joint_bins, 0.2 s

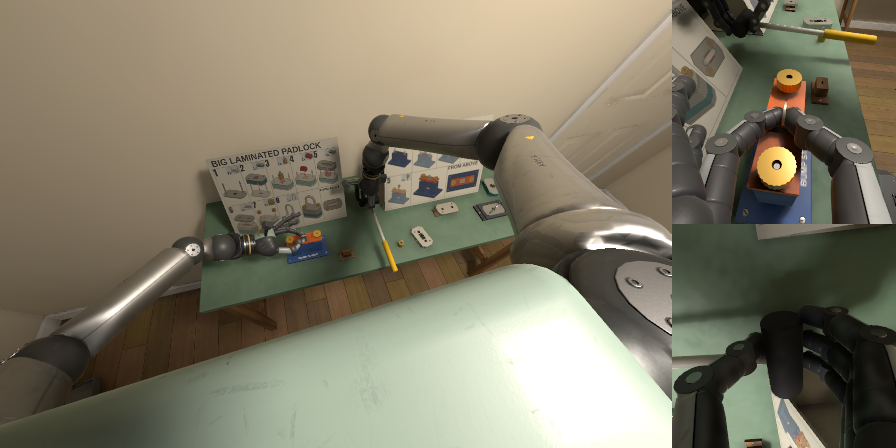R joints 75 37 -99 73 -68 -7 128, 590 -275 912, 3 0 -100, 100 -4 3, 26, tips 0 -23 145, 23 21 146, 0 21 146, -23 21 146. L joints 33 40 -62 88 -36 22 115, 482 -7 952, 6 -94 -34, -100 -5 -3, 0, tips 0 8 144, 23 -77 145, 0 -5 147, -23 -77 145. Torso joints 889. Base. Head -16 58. Camera 122 -20 1600, 50 -15 -85, -28 -96 0

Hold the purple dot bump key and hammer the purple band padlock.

128 128 128 128 128 128 128 23 128 128 128 128 128 128 128 128 128 128 128 128 128 128 128 128 128 128 128 0 128 128 128 128 128 128 128 128 128 128 128 128 128 128 128 128 128 128
